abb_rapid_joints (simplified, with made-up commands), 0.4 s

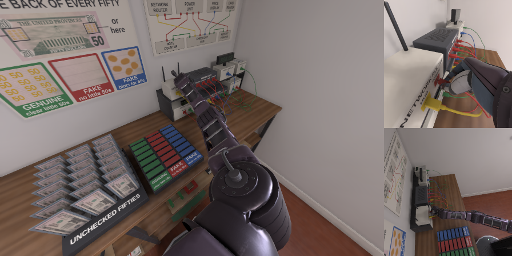R joints 55 48 -16 49 5 -70 100, 579 -620 217, 58 -16 -80, -28 -96 -2, 0, tips 14 32 104, 13 50 106, 5 38 53, -8 36 47, -18 35 43. Torso joints 699. Base. Head -52 45. Camera 98 -67 623, 44 -56 -71, -79 -61 0
MoveAbsJ [55.2,47.6,-16.4,48.6,4.9,-69.6,100.5], v10, fine, tool0;
g_MoveTo 0.0;
Set_thumb [14.2,32.0,104.5];
Set_index [13.1,49.9,105.6];
Set_middle [5.4,37.5,52.9];
Set_ring [-8.4,36.0,46.9];
Set_little [-18.0,34.8,42.7];
Set_torso [699.0];
Set_base [0.0,0.0,0.0];
Set_head [-52.0,44.9];

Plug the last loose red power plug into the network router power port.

MoveAbsJ [59.0,45.7,-17.7,42.6,3.3,-66.6,99.8], v60, fine, tool0;
g_MoveTo 0.6;
Set_thumb [19.1,62.3,88.5];
Set_index [20.1,18.7,87.5];
Set_middle [5.3,37.6,52.9];
Set_ring [-8.8,35.5,47.4];
Set_little [-17.6,34.4,43.0];
Set_head [-51.9,44.9];
